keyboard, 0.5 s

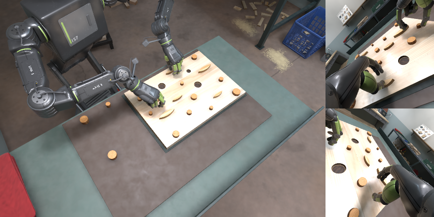R -40 855 540, 10 99 -3, 96 -10 -27, 46, tips 15 16 125, 24 78 125, 7 77 125, -10 40 66, -22 39 59. L 54 869 746, 7 99 -9, -62 11 78, 21, tips 13 -30 123, 23 -65 125, 6 -66 125, -10 -41 64, -22 -40 57. Base. Camera 937, 0 86 51, 100 0 0

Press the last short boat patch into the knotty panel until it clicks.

R> a60 s81 e5 j1 z2 L> d1 r18 s1 z4 thumb 2 4 1 ring 0 1 1 little 0 1 1
